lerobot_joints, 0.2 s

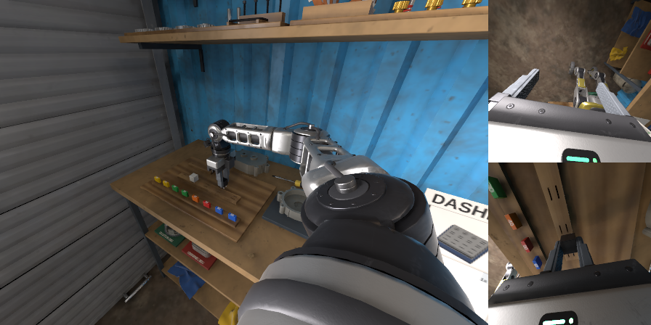R joints 59 68 -62 72 -100 85 1, 450 -505 75, 0 0 -100, 0 -100 0, 26. L joints -9 127 29 113 130 -90 35, 340 301 354, 0 0 -100, 0 -100 0, 110. Torso joints 463. Base. Head -58 32. Camera 88 -76 508, 45 -72 -53, -85 -53 0
{"right_j1.pos": 58.9, "right_j2.pos": 68.4, "right_j3.pos": -61.8, "right_j4.pos": 72.1, "right_j5.pos": -100.0, "right_j6.pos": 85.4, "right_j7.pos": 1.1, "right_grip.pos": 24, "left_j1.pos": -8.6, "left_j2.pos": 127.1, "left_j3.pos": 28.9, "left_j4.pos": 112.6, "left_j5.pos": 130.3, "left_j6.pos": -90.1, "left_j7.pos": 35.1, "left_grip.pos": 100, "t1.pos": 463.0, "forward.pos": 0.0, "left.pos": 0.0, "turn_left.pos": 0.0, "pan.pos": -58.0, "tilt.pos": 32.0}

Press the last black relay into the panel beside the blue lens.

{"right_j1.pos": 56.2, "right_j2.pos": 76.8, "right_j3.pos": -60.8, "right_j4.pos": 78.0, "right_j5.pos": -96.1, "right_j6.pos": 84.7, "right_j7.pos": -0.6, "right_grip.pos": 0, "left_j1.pos": -8.6, "left_j2.pos": 127.1, "left_j3.pos": 28.9, "left_j4.pos": 112.6, "left_j5.pos": 130.3, "left_j6.pos": -90.1, "left_j7.pos": 35.1, "left_grip.pos": 100, "t1.pos": 463.0, "forward.pos": -0.1, "left.pos": -0.1, "turn_left.pos": 0.0, "pan.pos": -57.9, "tilt.pos": 32.0}
